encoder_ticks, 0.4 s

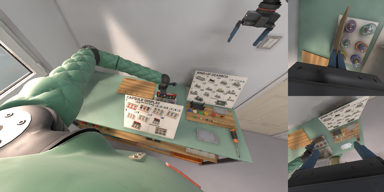R joints 105 44 -93 91 -80 97 -133, 851 -254 594, 0 0 -100, 0 -100 0, 110. L joints 77 36 -106 106 57 -62 -1, 737 75 135, 25 -9 -96, -96 -16 -24, 3. Torso joints 866. Base. Head 22 52. Camera 137 27 838, 56 23 -79, 37 -93 0
3241,2548,992,3080,1142,3152,537,110,2922,2461,838,3254,2698,1347,2037,3,866,0,0,2048,2298,2639

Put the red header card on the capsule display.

3241,2548,992,3080,1142,3152,537,110,2923,2460,841,3243,2727,1350,2018,0,866,0,0,2048,2298,2639
